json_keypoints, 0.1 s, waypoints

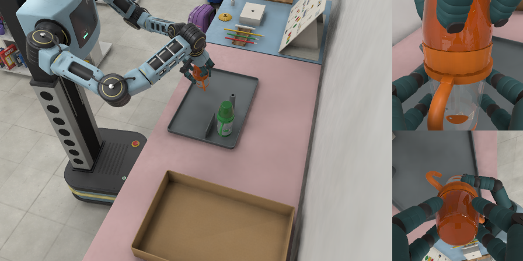R 553 -35 197, 4 40 -92, -89 43 15, 31, tips 19 -24 130, 19 23 130, -19 25 130, -19 -24 131. L 554 1 121, 55 -71 -45, -84 -49 -25, 51, tips 19 33 131, 19 -34 131, -19 -33 131, -19 32 131. Base. Camera 707 -1052 1060, -11 63 -77, 99 15 -1
{"right": {"points": [547.9, -83.2, 306.9, 575.2, -46.0, 193.2, 530.0, -24.2, 200.9], "thumb": [19.3, -23.6, 130.5], "index": [18.6, 23.3, 130.3], "middle": [-18.6, 25.1, 130.4], "ring": [-18.6, -24.5, 130.6]}, "left": {"points": [488.2, 86.1, 175.3, 524.1, -15.8, 112.2, 583.3, 18.7, 129.9], "thumb": [18.5, 32.6, 130.6], "index": [18.6, -34.3, 130.9], "middle": [-18.6, -33.4, 130.8], "ring": [-18.6, 32.5, 130.9]}, "base": [0.0, 0.0, 0.000]}

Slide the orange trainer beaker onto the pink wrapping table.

{"right": {"points": [548.1, -85.9, 309.2, 568.1, -44.4, 196.9, 535.7, -29.0, 202.7], "thumb": [19.2, -20.9, 130.5], "index": [18.6, 18.5, 129.4], "middle": [-18.6, 20.3, 129.5], "ring": [-18.6, -19.8, 129.5]}, "left": {"points": [488.2, 85.5, 175.6, 530.0, -13.2, 114.9, 576.8, 14.0, 128.5], "thumb": [18.6, 3.4, 122.5], "index": [18.6, 12.4, 109.0], "middle": [-18.6, 12.3, 109.0], "ring": [-18.6, -11.6, 109.9]}, "base": [-0.2, -0.1, 0.000]}
